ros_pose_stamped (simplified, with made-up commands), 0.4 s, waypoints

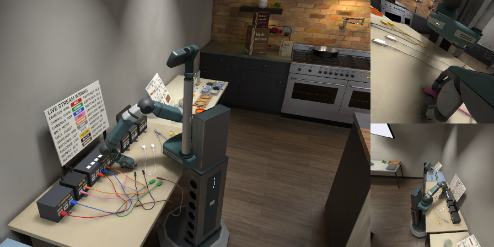R 256 375 846, 21 -21 -96, -71 -71 0, 14, tips 18 27 106, 18 67 108, 6 44 74. Base. Camera -1105 1235 2043, 62 -62 -48, -70 -72 3
pose: {position: {x: 0.2557, y: 0.3746, z: 0.8460}, orientation: {x: 0.913, y: -0.379, z: 0.138, w: 0.057}}
gripper: {position: 0.0139}
thumb: {thumb_x: 0.0178, thumb_y: 0.0265, thumb_z: 0.1064}
index: {index_x: 0.0176, index_y: 0.0671, index_z: 0.1078}
middle: {middle_x: 0.0059, middle_y: 0.0438, middle_z: 0.0745}
base: {forward: 0.0000, left: 0.0000, turn_left: 0.000}

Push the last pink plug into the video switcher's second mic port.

pose: {position: {x: 0.2556, y: 0.3745, z: 0.8467}, orientation: {x: 0.914, y: -0.378, z: 0.139, w: 0.055}}
gripper: {position: 0.0056}
thumb: {thumb_x: 0.0178, thumb_y: 0.0315, thumb_z: 0.1064}
index: {index_x: 0.0186, index_y: 0.0591, index_z: 0.1080}
middle: {middle_x: 0.0058, middle_y: 0.0431, middle_z: 0.0738}
